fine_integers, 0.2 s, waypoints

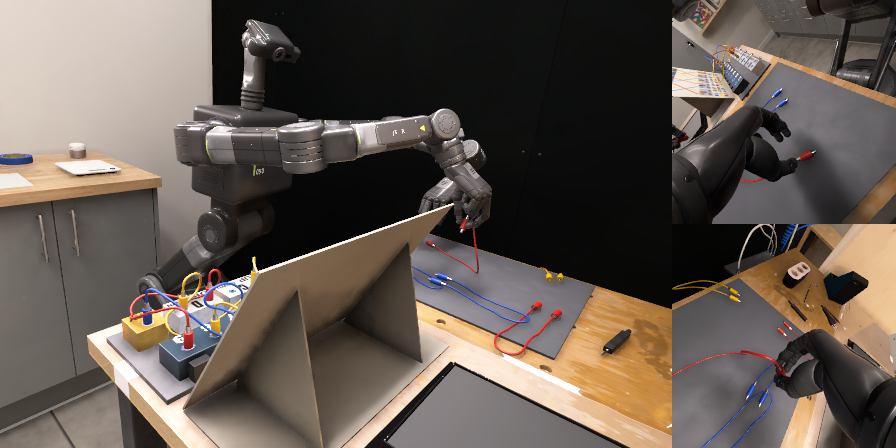R 666 -10 1029, -9 10 -99, 99 -5 -9, 7, tips 15 36 124, 23 58 125, 6 58 124, -10 43 56, -22 42 51. L 543 198 944, 3 3 -100, 50 87 4, 34, tips 15 -22 124, 24 -71 125, 6 -72 126, -10 -40 65, -22 -40 58. Base. Camera 811 -949 1292, -43 84 -32, 87 48 8
66582,-1000,102884,-21862,-20627,-141,730,1484,3580,12399,2336,5804,12516,593,5817,12430,-988,4286,5606,-2189,4182,5059,54339,19847,94358,8045,30141,612,3423,1453,-2216,12443,2389,-7121,12524,591,-7157,12570,-966,-4046,6466,-2185,-3978,5775,0,0,0

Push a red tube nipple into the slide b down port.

66564,-999,102895,-21863,-20628,-140,0,1696,4804,11985,2199,5043,12237,567,5256,12173,-1005,4267,5598,-2136,4141,5084,54528,19665,94824,5317,30643,802,3434,1467,-2209,12446,2343,-7158,12522,588,-7165,12567,-969,-4055,6569,-2164,-3981,5796,0,-4,5
